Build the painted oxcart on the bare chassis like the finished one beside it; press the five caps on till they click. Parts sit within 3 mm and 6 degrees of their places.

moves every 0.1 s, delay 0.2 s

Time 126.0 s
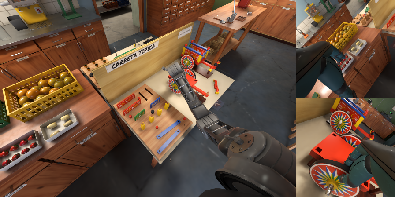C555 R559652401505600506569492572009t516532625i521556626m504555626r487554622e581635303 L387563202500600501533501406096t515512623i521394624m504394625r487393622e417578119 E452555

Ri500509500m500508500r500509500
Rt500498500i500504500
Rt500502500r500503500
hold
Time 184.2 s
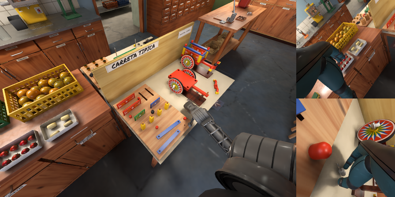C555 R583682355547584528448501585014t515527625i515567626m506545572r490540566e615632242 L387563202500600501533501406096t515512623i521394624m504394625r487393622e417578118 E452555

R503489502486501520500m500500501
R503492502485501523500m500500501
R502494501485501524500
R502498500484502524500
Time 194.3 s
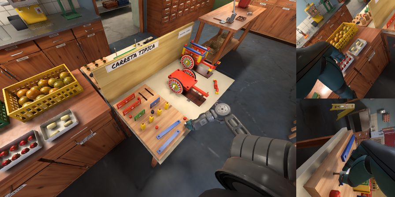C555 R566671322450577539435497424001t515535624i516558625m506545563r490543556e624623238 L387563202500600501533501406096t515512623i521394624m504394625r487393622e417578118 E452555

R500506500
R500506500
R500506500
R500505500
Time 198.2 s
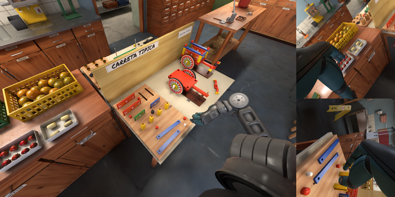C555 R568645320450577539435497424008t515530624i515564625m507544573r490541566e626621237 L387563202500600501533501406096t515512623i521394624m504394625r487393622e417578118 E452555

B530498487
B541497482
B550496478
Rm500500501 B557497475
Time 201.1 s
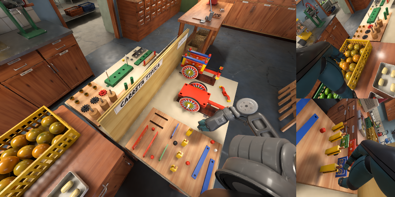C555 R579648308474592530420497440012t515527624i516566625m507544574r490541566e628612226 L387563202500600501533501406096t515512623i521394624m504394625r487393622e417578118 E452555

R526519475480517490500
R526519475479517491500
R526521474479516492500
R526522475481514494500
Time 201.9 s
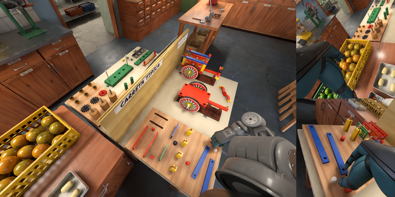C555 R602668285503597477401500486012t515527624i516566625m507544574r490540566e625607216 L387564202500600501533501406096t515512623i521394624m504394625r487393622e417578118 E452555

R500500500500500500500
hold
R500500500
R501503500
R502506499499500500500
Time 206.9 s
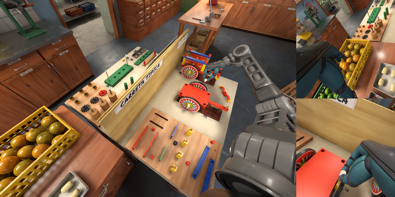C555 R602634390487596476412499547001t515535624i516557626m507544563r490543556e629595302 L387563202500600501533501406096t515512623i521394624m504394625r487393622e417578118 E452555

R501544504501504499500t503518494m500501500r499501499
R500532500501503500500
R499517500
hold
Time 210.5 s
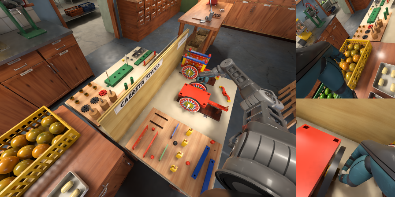C555 R603661398488597478416501554002t516535624i517558626m507545563r489544556e620597312 L387563202500600501533501406096t515512623i521394624m504394625r487393622e417578118 E452555

Rt500495500i499504500
hold
Rt500498500i499503500m500500502r500499502
Rm500498504r500499505
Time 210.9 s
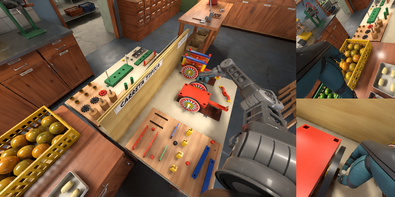C555 R603661398488597478416501554009t516530624i516562626m507545563r489544556e620597312 L387563202500600501533501406096t515512623i521394624m504394625r487393622e417578118 E452555

Rt499500500m499500506
Rr501499505
R500498500m500500504r501499505
R500493500m500500502
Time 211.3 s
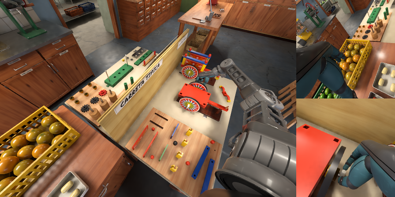C555 R603661398488597478416501554010t516529624i516564626m506544568r489542560e620597312 L387563202500600501533501406096t515512623i521394624m504394625r487393622e417578118 E452555

R501486500m500500502r500499504
R501479500m500500502r500499502
R500475500m500500502
R500477500m500500502
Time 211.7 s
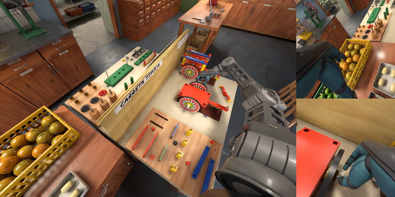C555 R603655398488597479416501554010t515529624i516564626m506544571r490541566e622595311 L387563202500600501533501406096t515512623i521394624m504394625r487393622e417578118 E452555

R500481500m500500502
R500489500
hold
Rm500500501
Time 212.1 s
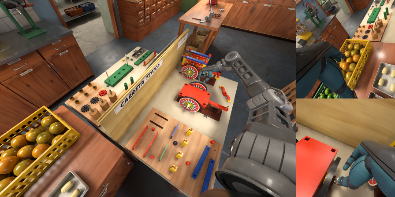C555 R603647398488597479416501554010t515529624i516564626m506544573r490540566e624593310 L387563202500600501533501406096t515512623i521394624m504394625r487393622e417578118 E452555

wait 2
Rt500497501i500505501m500500503
Rt499485502i500518502m499502518
Rt500470501i502529501m498521541
Rt500464498i506533498m497546546
Rt501472497i506524497m501554531
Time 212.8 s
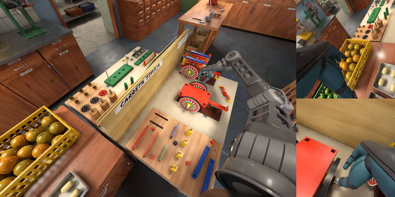C555 R603647398488597478416501554023t515521626i516575628m506544585r490540566e624593310 L387563202500600501533501406096t515512623i521394624m504394625r487393622e417578118 E452555

Ri506513497m502540511
Rm502523501
Ri502502499
hold
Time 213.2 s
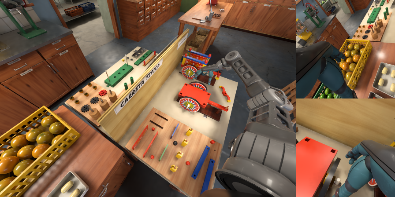C555 R603647398488597478416501554096t515489623i522603625m506599626r490540566e624593310 L387563202500600501533501406096t515512623i521394624m504394625r487393622e417578118 E452555

hold
hold
hold
R507494496500508500500t500514502i500493500m500491500
R516490492501517499500t500517502i500491500m500488500
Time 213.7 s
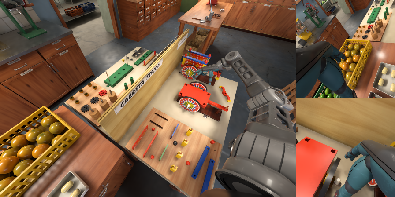C555 R603647398488597478416501554096t515488623i523601626m506606626r490540566e624593310 L387563202500600501533501406096t515512623i521394624m504394625r487393622e417578118 E452555

R526498487502524498500m500489500
R530507486502528498500t499510499i500492499m500489499
R529511486502529498500t499509500i500490500m500488500e518513457
R527510487502529497500t500509500i500490500m500488500e512515460
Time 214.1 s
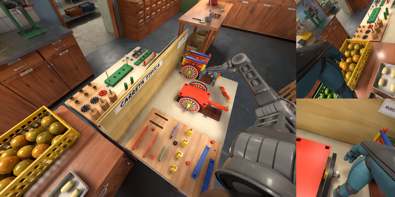C555 R611645395484597484434501575074t516504625i523592626m506594626r490540566e630598299 L387563202500600501533501406096t515512623i521394624m504394625r487393622e417578118 E452555

R526510489501530497500t500504500i500496500m500494500e506518464
R524511490501530498500t500502500i500496500m500495500e503516468
R524510492501530497500t500502500i500496500m500497500e498518474
R524510493500530497500i500498500e495517480
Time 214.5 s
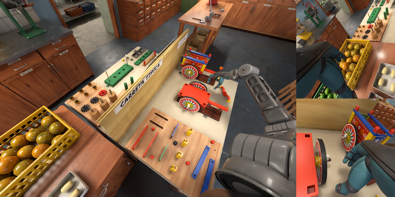C555 R622650390483598494473501596055t515513625i523583626m506582625r490540566e635605282 L387563202500600501533501406096t515512623i521394624m504394625r487393622e417578118 E452555

R523510495500530497500i500498500
R523510497499530497500t500505499i500497499m500497499
R523510499499530497500t500500499i500499500m501500500
R523510501499530497500
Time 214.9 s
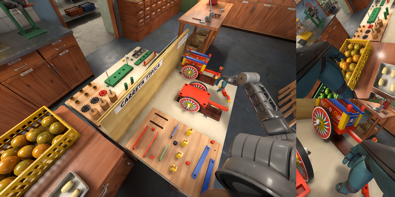C555 R633655387486599502518501598050t515514625i523579626m506579625r490540566e634611272 L387564202500600501533501406096t515512623i521394624m504394625r487393622e417578118 E452555

R523510503499530497500t500498500m500501500
R524510504498530497500
R524510506498530497500
R524510508498530497500
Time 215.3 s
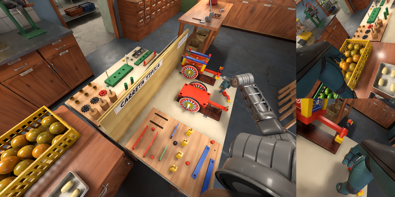C555 R645660388492600505564501577049t515515624i523579626m506579625r490540566e631615275 L387564202500600501533501406096t515512623i521394624m504394625r487393622e417578118 E452555

R525510509497530497500e492496530
R526511510497529498500e491492535
R529512511497529498500
R528515511497529499500
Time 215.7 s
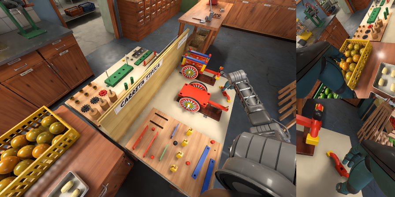C555 R655663391498600504588500547049t515515624i523579626m506579625r490540566e628615284 L387563202500600501533501406096t515512623i521394624m504394625r487393622e417578118 E452555

R521518508498524499500
R512520505498518499500
R505514501499510499500
hold
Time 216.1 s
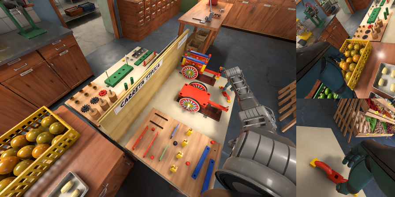C555 R665670395500600501600500510049t515515624i523579626m506579625r490540566e621611301 L387564202500600501533501406096t515512623i521394624m504394625r487393622e417578118 E452555

hold
hold
R500506501499499500500t500505500i500495499m500496500
R501512501
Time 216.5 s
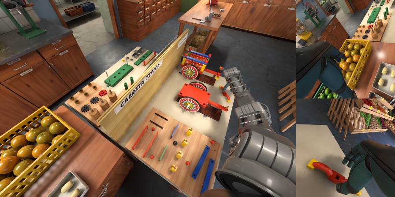C555 R666672395500600500600500504049t515515624i523579626m506579625r490540566e618609306 L387564202500600501533501406096t515512623i521394624m504394625r487393622e417578118 E452555

R500516500500499501500t500505500i500495500m500496500
R500518500t500504500i500496500m500496500
R500516500t500503500m500496500
R499511501t500503500i500496500m500496500
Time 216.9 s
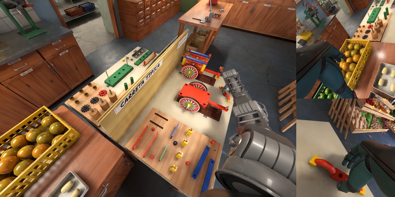C555 R666679395499600500600501505038t515520624i523573625m506574625r490540566e615610308 L387564202500600501533501406096t515512623i521394624m504394625r487393622e417578118 E452555

R500507500t500503500i500496500m500496500
R500504500t500504500m500496500
Rt500504500i500496500m500496500
R500501500t500504500i501496500m500496500
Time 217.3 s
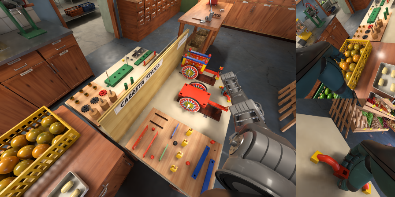C555 R666682395500600500600500505031t515523624i523569625m506570625r490540566e613610310 L387564202500600501533501406096t515512623i521394624m504394625r487393622e417578118 E452555

Rt500504500i500496500m500496500
Rt500504500i500496500m500496500
Rt500504500i500496500m500496500
Rt500499500i500498500m500501500
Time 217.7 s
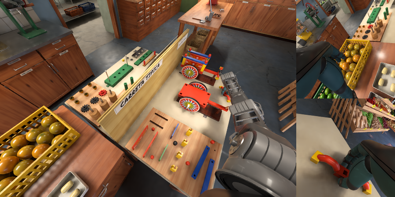C555 R666682395500600500600500505022t515527624i524565625m506565625r490540566e613610310 L387564202500600501533501406096t515512623i521394624m504394625r487393622e417578118 E452555

Rt501510497i499496498m500496498r500500499
Rt502521493i499491497m500492496r500500497
Rt503529489i498487495m500487494
Rt502527490i498487496r500500497
Rm499487495r500500497
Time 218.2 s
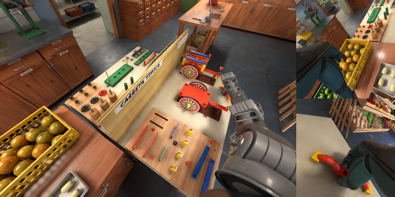C555 R666682395500600500600500505020t516529624i524564625m506564625r490541565e613610310 L387564202500600501533501406096t515512623i521394624m504394625r487393622e417578118 E452555

hold
Rr500500497
R499498499500499500500
R498487497500494500500r500501497
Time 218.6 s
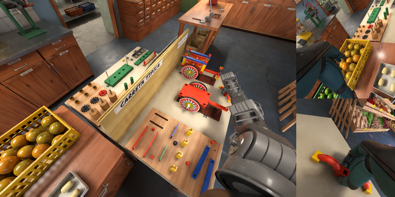C555 R666682395500600500600500505018t515530624i523564625m506564625r490541561e613610310 L387564202500600501533501406096t515512623i521394624m504394625r487393622e417578118 E452555

R497475495500488500500
R494471488500481500500
R489472482500475500500r500501498
R488475478499472500500e528502449
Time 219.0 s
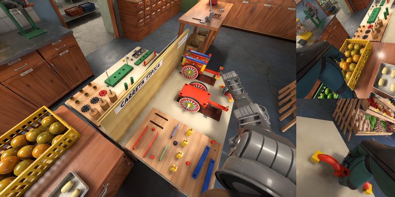C555 R665677394500600500599500514018t515530624i523564625m506563625r490541558e619612303 L387563202500600501533501406096t515512623i521394624m504394625r487393622e417578118 E452555

R488476479500470501500e523498453
R488477481500470501500e518496457
R488479481500470500500e515494462
R488480483500469500500e510497466
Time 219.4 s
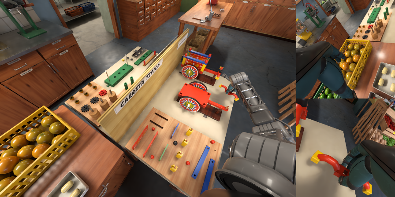C555 R660666386500600499585500552018t515530624i523564625m506563625r490542556e631613281 L387563202500600501533501406096t515512623i521394624m504394625r487393622e417578118 E452555

R489480483500469501500e503504471
R489482483500470501500e496511476
R488483482500470500500e497507479
R488483482500469500500e496507484
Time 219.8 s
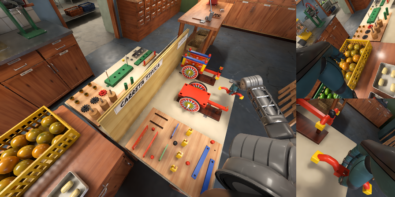C555 R655657378501600499553500585018t515530624i523564625m506563625r490542556e635612266 L387563202500600501533501406096t515512623i521394624m504394625r487393622e417577118 E452555

R489483482500469500500e498504487
R488484481499470501500e502498489
R487485481499470500500e499502493
R487487479500469500500e497505495
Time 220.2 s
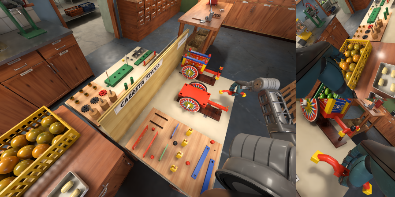C555 R649648369501600500505500600018t515530624i523564625m506563625r490542556e634615257 L387563202500600501533501406096t515512623i521394624m504394625r487393622e417577118 E452555

R485489478500469500500e499501494
R485492475499469500500
R484496474499469500500
R481500471500470500500e495506494
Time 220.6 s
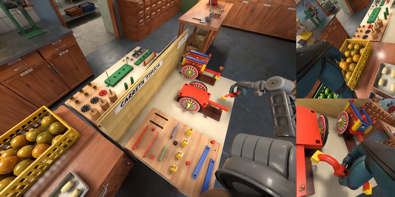C555 R644643361502600500465500594018t515530624i523564625m506563625r490542556e633616255 L387563202500600501533501406096t515512623i521394624m504394625r487393622e417577118 E452555

R480502469500470500500e492510494
R484509475499474500500e495506496
R491516485499481500500
R495514493499489501500
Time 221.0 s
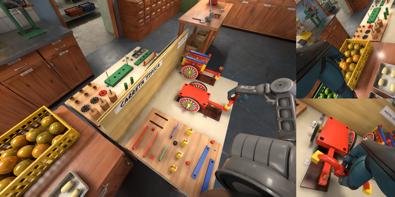C555 R635643347502600502424500565018t515530624i523564625m506563625r490542556e631618251 L387563202500600501533501406096t515512623i521394624m504394625r487393622e417578118 E452555

hold
hold
hold
hold
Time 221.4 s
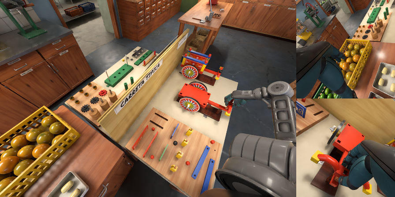C555 R633647344501600501416500554018t515530624i523564625m506563625r490542556e631618251 L387564202500600501533501406096t515512623i521394624m504394625r487393622e417578118 E452555

R501502500
R503504501
R503505501500499501500
R501505501
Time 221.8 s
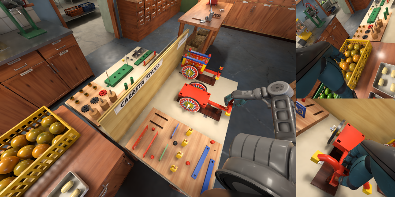C555 R634648344501600501416501554018t515530624i523564625m506563625r490542556e631618251 L387564202500600501533501406096t515512623i521394624m504394625r487393622e417578118 E452555

R500505500500500500500
R500506499
R500506500
R500506500
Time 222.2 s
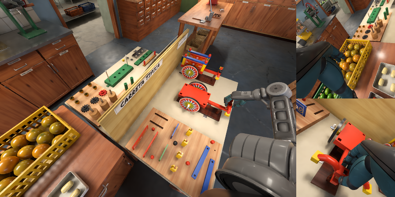C555 R634650345501600501415500553018t515530624i523564625m506563625r490542556e630619251 L387564202500600501533501406096t515512623i521394624m504394625r487393622e417578118 E452555

R500506500
R500506500
R500505500
R501505500
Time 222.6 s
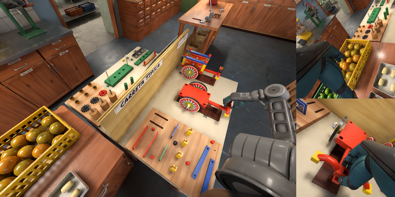C555 R634653345500600501415500553018t515530624i523564625m506563625r490542556e630620251 L387564202500600501533501406096t515512623i521394624m504394625r487393622e417578118 E452555

R501506500
R501506500
R501506500
R501506500
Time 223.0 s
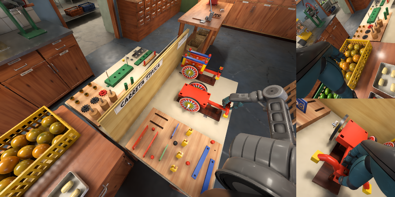C555 R634655345500600501415500553018t515530624i523564625m506564625r490542556e630620251 L387564202500600501533501406096t515512623i521394624m504394625r487393622e417578118 E452555

R501505500
R501503500
R500500500
hold
R501500500
